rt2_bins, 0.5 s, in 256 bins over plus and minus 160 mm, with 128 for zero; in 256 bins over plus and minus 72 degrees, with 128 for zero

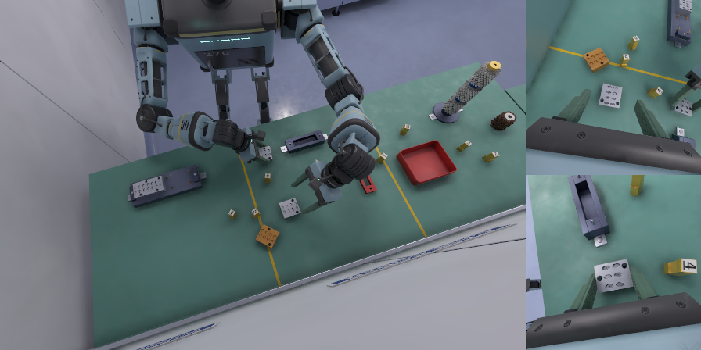R 483 106 821, -6 55 -83, 99 13 2, 56. L 690 213 920, 15 -58 -80, -96 -27 1, 78. Base. Camera 912 125 1647, -38 -3 -92, 4 100 -5

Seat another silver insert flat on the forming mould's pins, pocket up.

0 129 124 156 128 128 123 150 128 122 104 128 128 128 73 128 128 128
